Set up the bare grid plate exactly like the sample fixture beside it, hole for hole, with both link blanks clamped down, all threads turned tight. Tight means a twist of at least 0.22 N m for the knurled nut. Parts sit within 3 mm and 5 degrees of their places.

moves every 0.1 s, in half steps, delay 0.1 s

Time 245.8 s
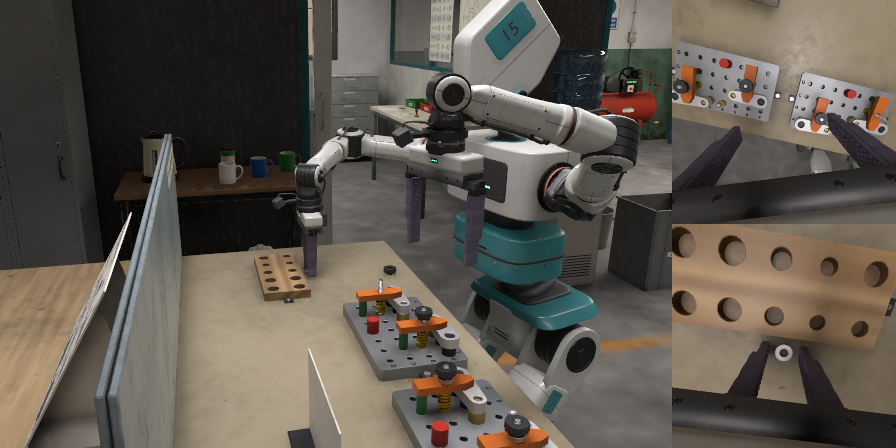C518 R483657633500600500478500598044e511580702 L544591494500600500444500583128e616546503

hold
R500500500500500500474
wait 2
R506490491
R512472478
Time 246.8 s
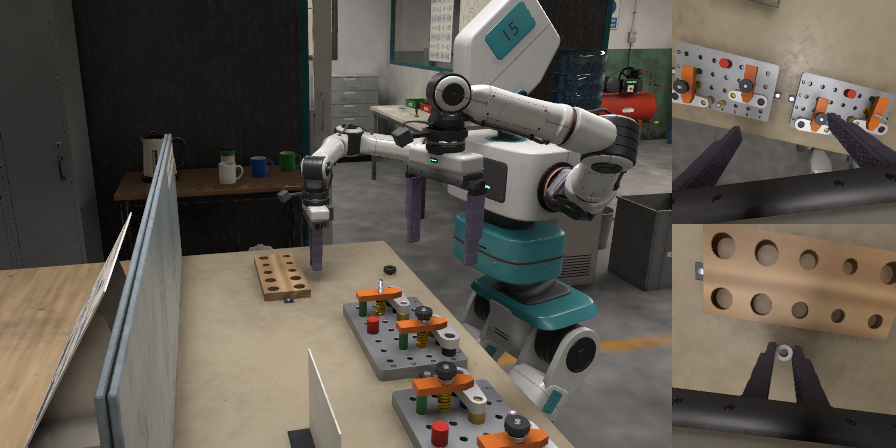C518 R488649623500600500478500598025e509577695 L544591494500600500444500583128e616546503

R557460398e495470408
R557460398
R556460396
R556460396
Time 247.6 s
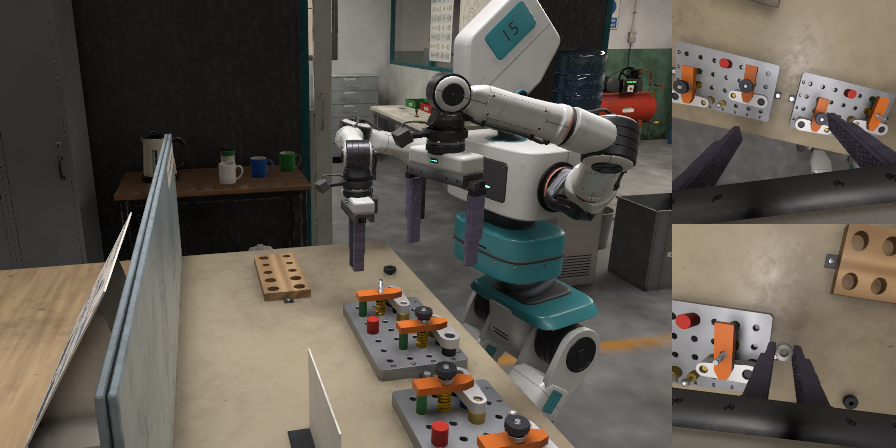C518 R514631577500600500479500598025e513567652 L544591494500600500444500583128e616546503

R546476416
R532496442
R515504468
R504504488
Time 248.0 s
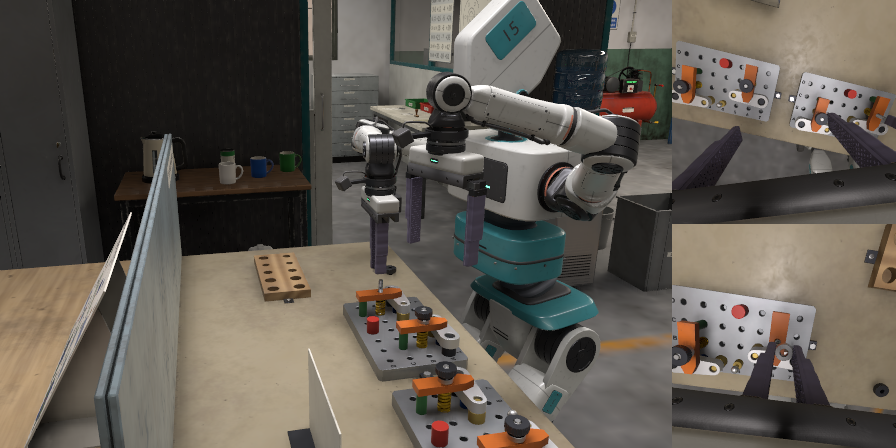C518 R524626559500600500478500598025e523565634 L545591494500600500444500583128e616546503

hold
hold
hold
R500508500
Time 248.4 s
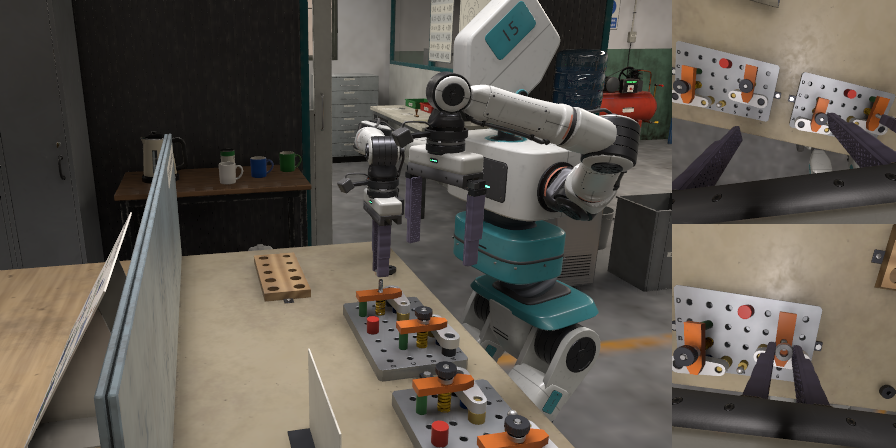C518 R524627558500600500478500598025e524566633 L544591494500600500444500583128e616546503

R500518500
R500524500
R500524502
R500528500
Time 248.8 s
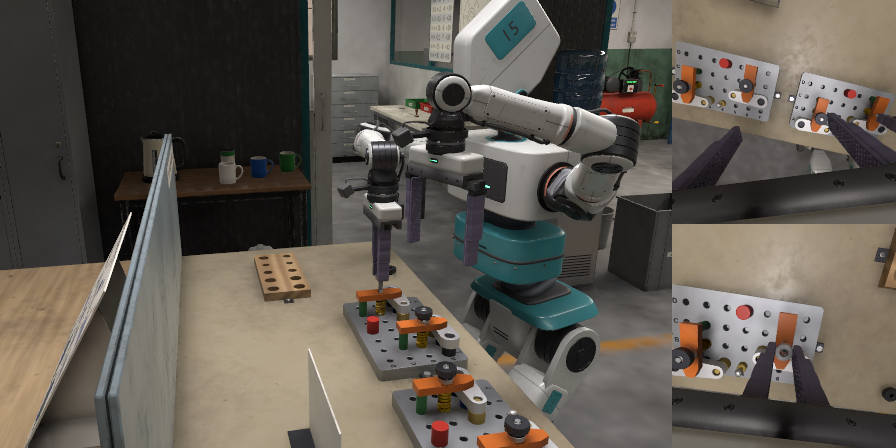C518 R524630558500600500478500598025e523567633 L544591494500600500444500583128e616546503

R500530500
R500526500
R500518500
hold
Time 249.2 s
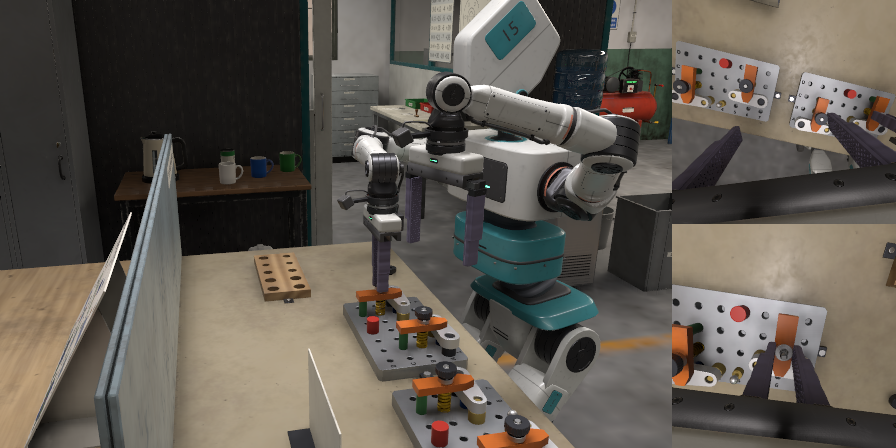C518 R524636558500600500478500598025e522570633 L544591494500600500444500583128e616546503

R500502500
hold
hold
R500502500500500500510
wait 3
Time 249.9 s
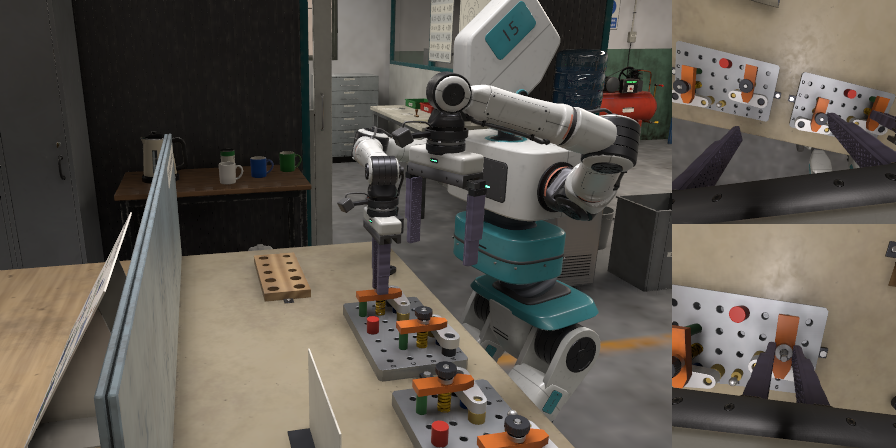C518 R524637558500600500478500598035e522571633 L544591494500600500444500583128e616546503

hold
hold
R500484500
R500456500
R501442506500498500517e508464503
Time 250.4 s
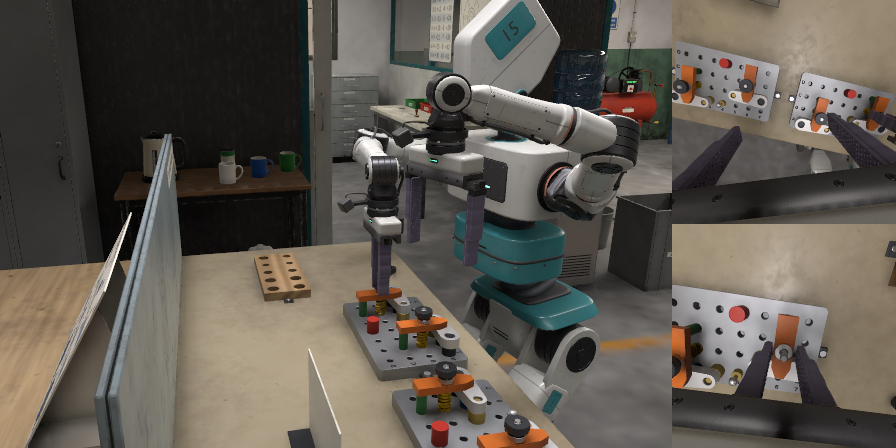C518 R524636558500600500478500598035e522570633 L544591494500600500444500583128e616546503

R503450517500494500500
R507476546500484500500
R513504581500472500500
R516524610500464500500
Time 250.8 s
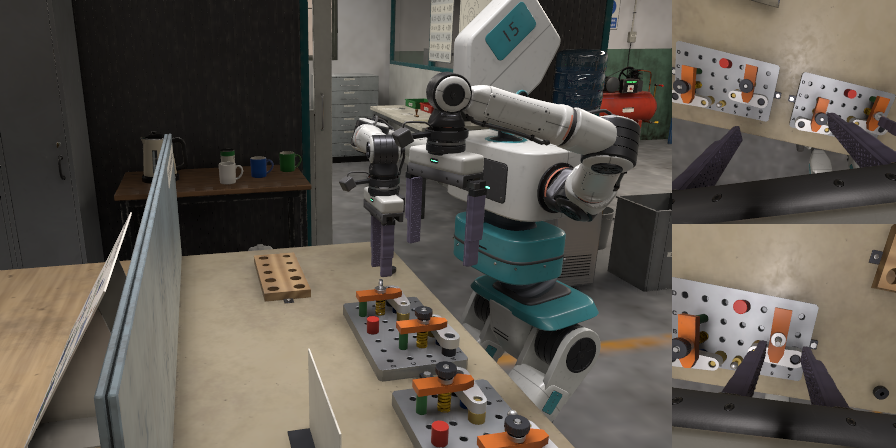C518 R525626563500600499472500596052e521564638 L544591494500600500444500583128e616546503

R518534623502458500500
R519538629502456498500
R521538629502456498500
R521538629502456498500
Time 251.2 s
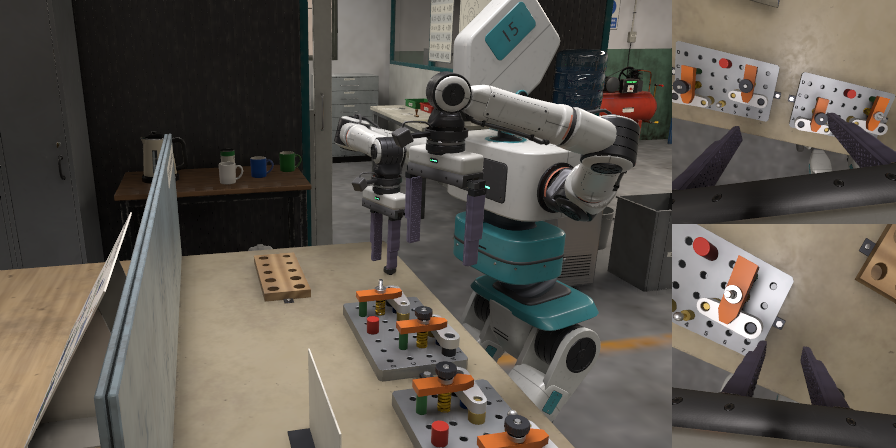C518 R529633588499600499445501583052e511567662 L544591494500600500444500583128e616546503

R523536630502456498500e493522616
R522536627502458498500e505520616
R520536623504460499500e514524614
R516536598504466499500e517524592
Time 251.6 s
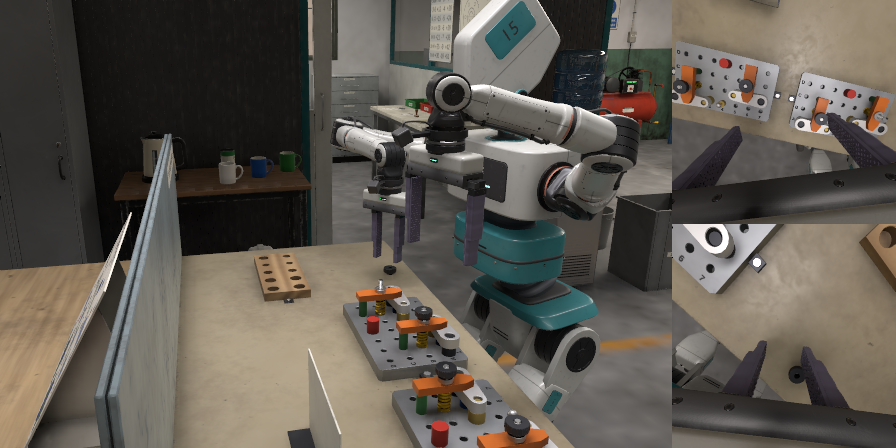C518 R533640617499600498421501561052e509572689 L544591494500600500444500583128e616546503

R510536560502478498500
R505528529502490498500
R502512511
hold
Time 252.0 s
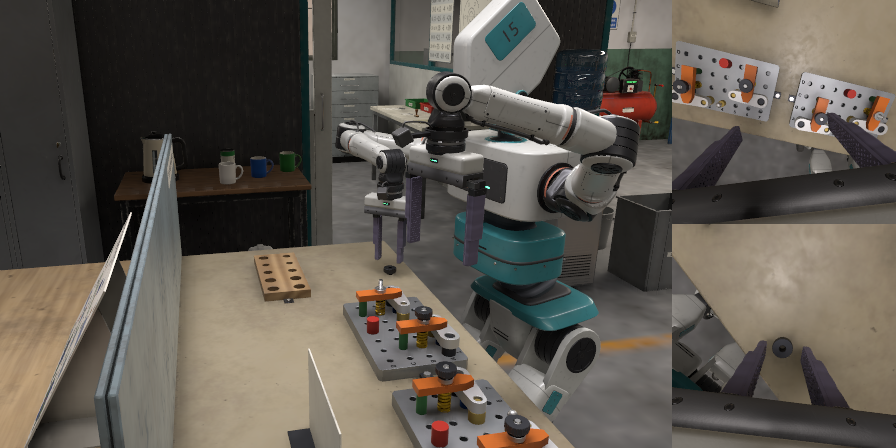C518 R536648631500600499411501546052e512577703 L544591494500600500444500583128e616546503

hold
R502510500
R506520501
R506528501
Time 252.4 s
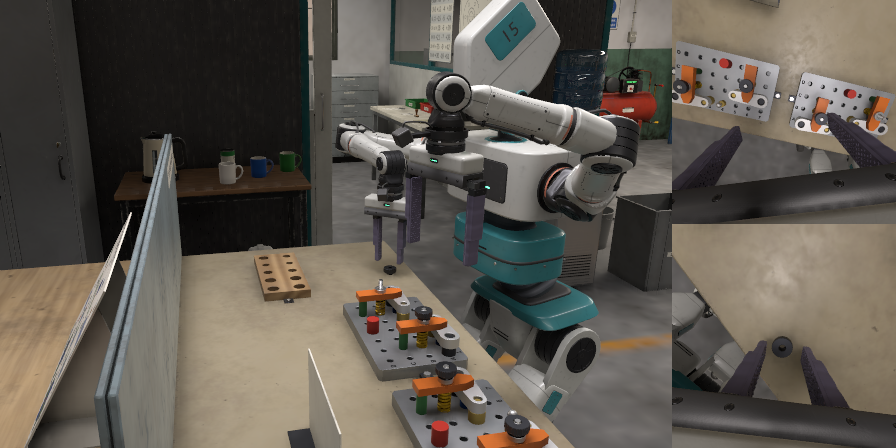C518 R536649632500600500411500546052e512577703 L544591494500600500444500583128e616546503

R502528500
R500524500
R500520500500500500460
R500512500500500502460
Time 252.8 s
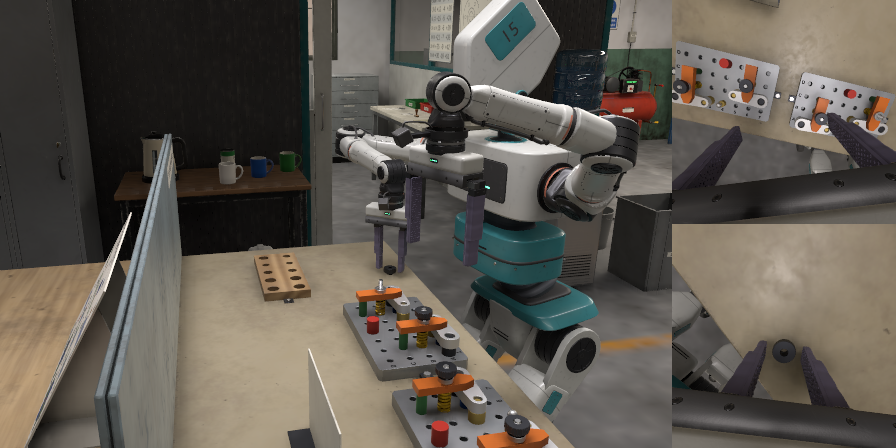C518 R537654632500600500411500546052e511580702 L544591494500600500444500583128e616546503

R500504500500500502460
R500500500500500500500
hold
R500500500500500500467
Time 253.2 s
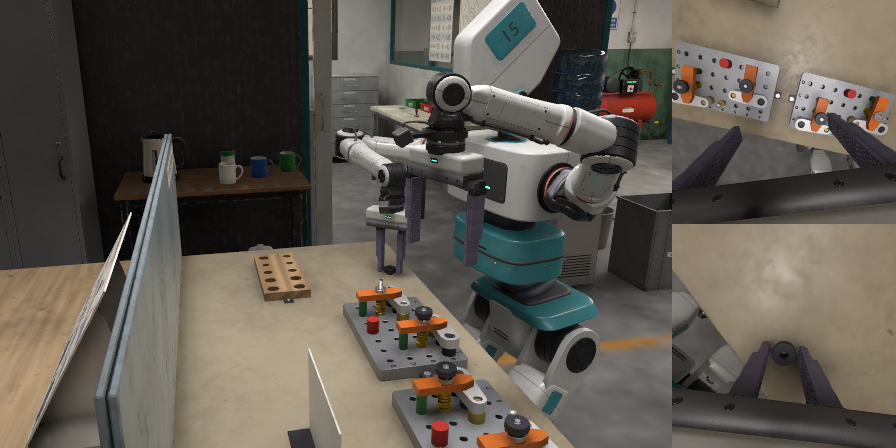C518 R537656632500600500411500546033e511581702 L544591494500600500444500583128e616546503

R498496498
R497480481
R492460460
R488452427
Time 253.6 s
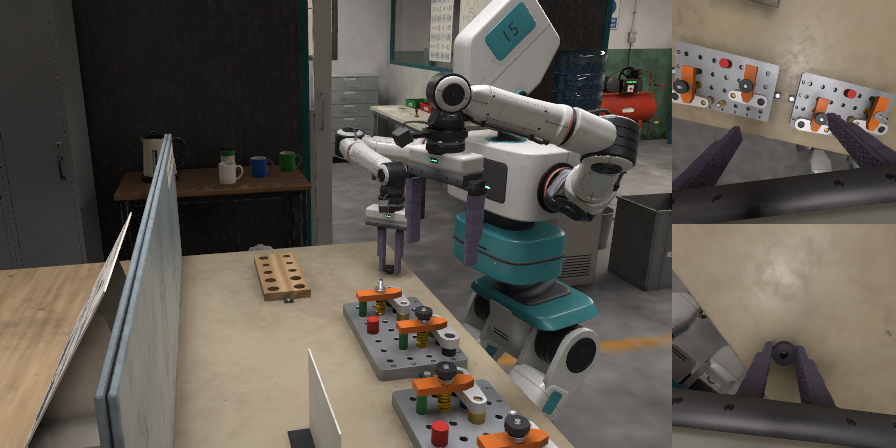C518 R536654630500600500411500546033e510580700 L544591494500600500444500583128e616546503

R482450398
R480452385e492466389
R479452381
R479454381
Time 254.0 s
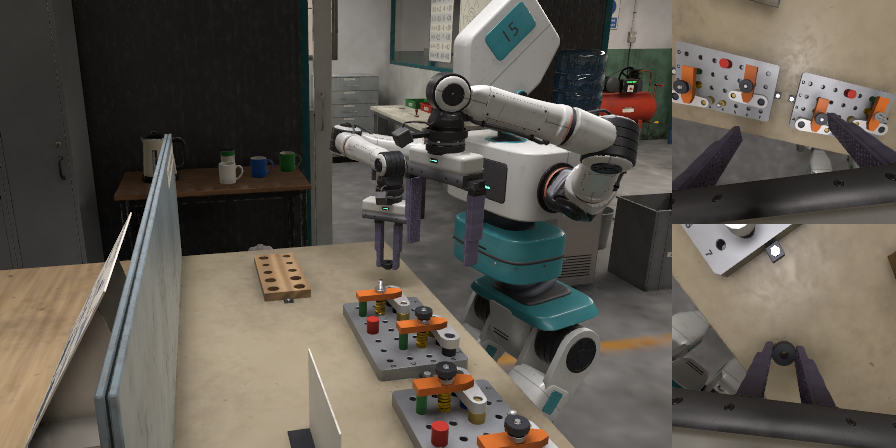C518 R533644610500600501411500546033e508574680 L544591494500600500444500583128e616546503

R479454381
R479454381
R479454381
R480454385
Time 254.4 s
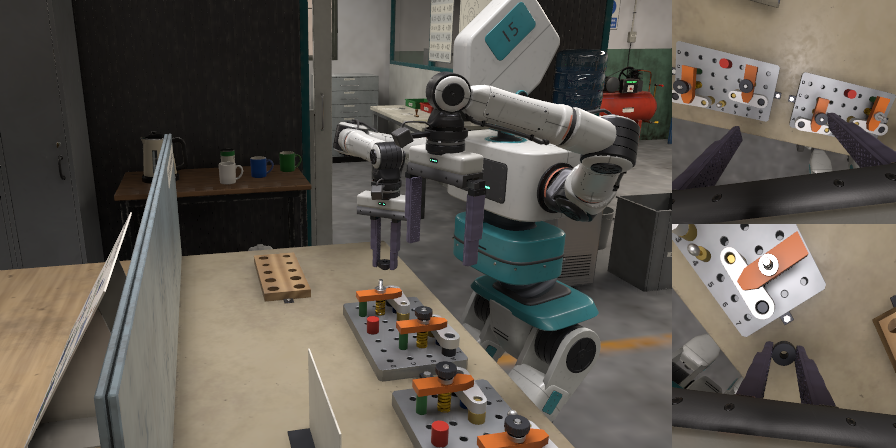C518 R528632580501600501411500546033e514568650 L544591494500600500444500583128e616546503

R479460393
R483480418
R489498445
R490504474
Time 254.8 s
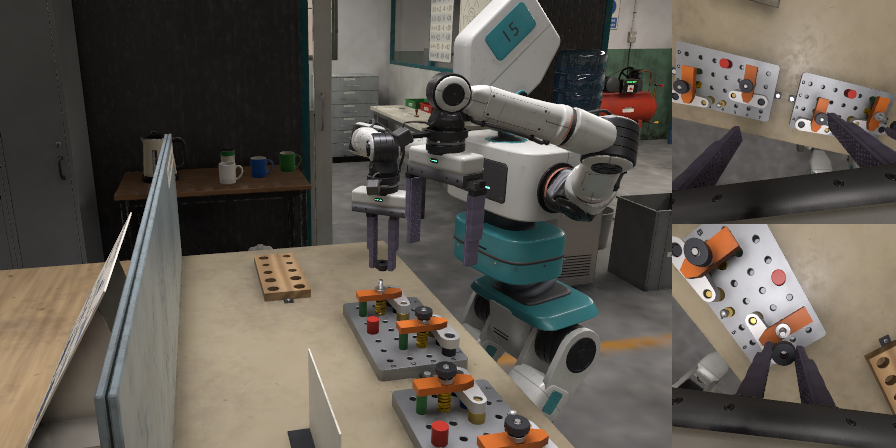C518 R526625561501600501411500546033e522567635 L544591494500600500444500583128e616546503

hold
hold
hold
R500508500
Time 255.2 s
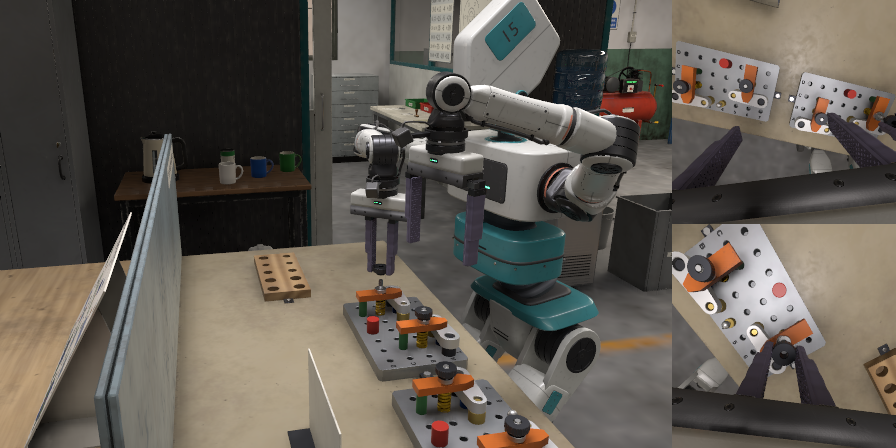C518 R524626558500600500411500546033e523567633 L544591494500600500444500583128e616546503

R500518500
R500524500
R500524500
R500522500
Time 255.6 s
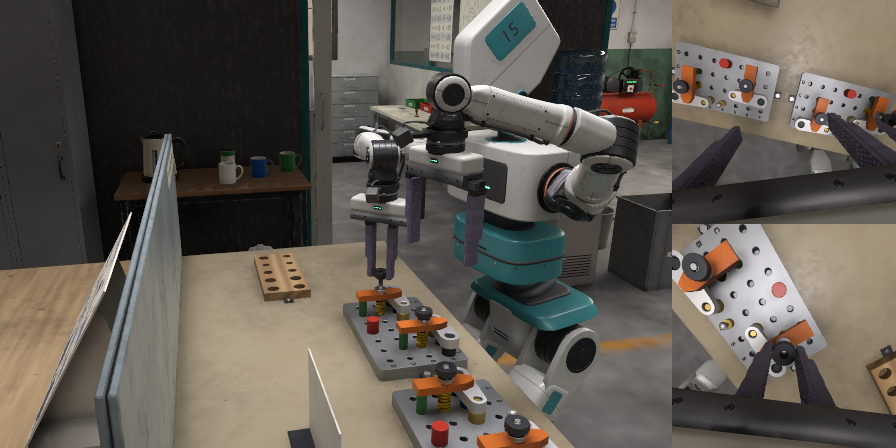C518 R524629558500600500411500546033e523569633 L544591494500600500444500583128e616546503

R500518500
R500512500
hold
hold
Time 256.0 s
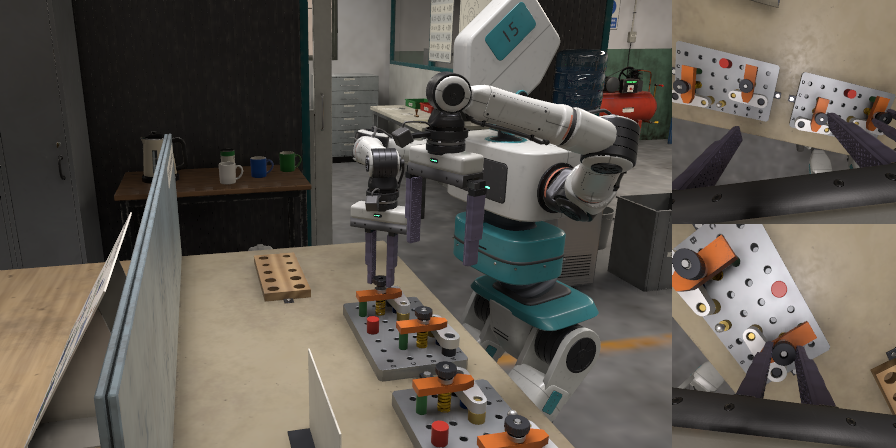C518 R525633558500600500411500546033e522571633 L544591494500600500444500583128e616546503

R500504500500546500500
R500502500500590500500
R500502500500604500500
R500502500500606500500e502486500
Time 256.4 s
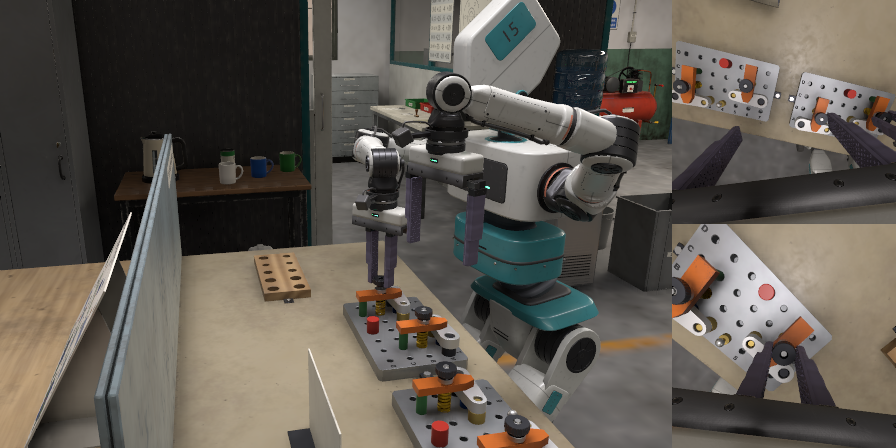C518 R525633558500600500431500573033e522570633 L544591494500600500444500583128e616546503

R500502500500608500500
R500502500500608500500
R500502500500606500500
R500502500500606500500
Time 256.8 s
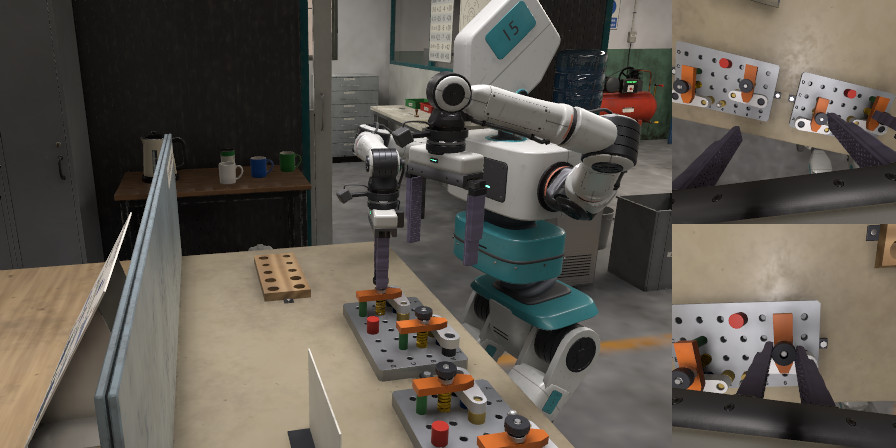C518 R525633558500600500506500600033e523568633 L544591494500600500444500583128e616546503

R500502500500606500500
R500502500500606500500
R498502500500606500500
R498502500500606500500
